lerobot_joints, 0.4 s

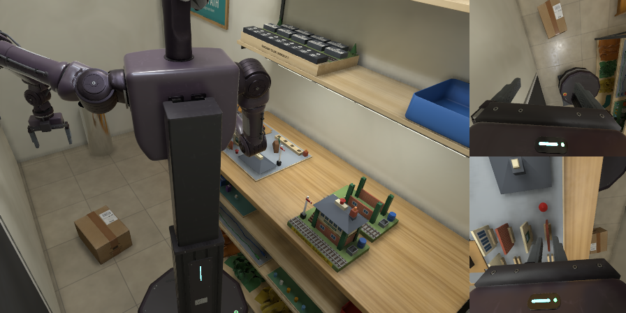R joints 9 11 -10 90 61 -104 111, 466 -292 75, 0 0 -100, -29 96 0, 20. L joints -48 121 12 96 -48 16 118, 436 462 173, 0 0 -100, 0 -100 0, 110. Torso joints 860. Base. Camera -814 142 941, 76 -28 -59, -31 -95 5
{"right_j1.pos": 8.9, "right_j2.pos": 10.8, "right_j3.pos": -9.5, "right_j4.pos": 89.8, "right_j5.pos": 61.0, "right_j6.pos": -103.8, "right_j7.pos": 110.7, "right_grip.pos": 18, "left_j1.pos": -48.0, "left_j2.pos": 120.9, "left_j3.pos": 12.1, "left_j4.pos": 95.6, "left_j5.pos": -48.2, "left_j6.pos": 16.5, "left_j7.pos": 118.4, "left_grip.pos": 100, "t1.pos": 860.1, "forward.pos": 0.0, "left.pos": 0.0, "turn_left.pos": 0.0}

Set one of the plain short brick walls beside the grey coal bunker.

{"right_j1.pos": 8.7, "right_j2.pos": 5.5, "right_j3.pos": -5.2, "right_j4.pos": 85.5, "right_j5.pos": 60.4, "right_j6.pos": -97.1, "right_j7.pos": 106.6, "right_grip.pos": 18, "left_j1.pos": -48.1, "left_j2.pos": 120.9, "left_j3.pos": 12.1, "left_j4.pos": 95.5, "left_j5.pos": -48.2, "left_j6.pos": 16.5, "left_j7.pos": 118.4, "left_grip.pos": 100, "t1.pos": 860.1, "forward.pos": 0.1, "left.pos": 0.0, "turn_left.pos": 0.0}
